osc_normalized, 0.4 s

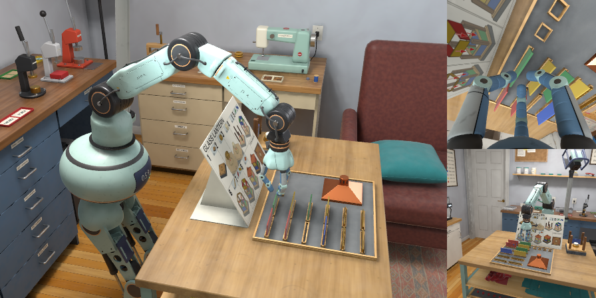R 600 -120 944, 1 0 -100, 100 -1 1, 21, tips 0 -18 147, 16 9 147, -16 9 147. Base. Camera 742 -1400 1780, -21 85 -48, 97 24 0

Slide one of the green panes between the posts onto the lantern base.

[0.000, -0.001, -0.113, -0.011, 0.008, 0.000, 0.71, 0.000, 0.000, 0.000, 0.000, 0.000, 0.000, 0.000, 0.000, 0.000, 0.000, 0.000, 0.000]
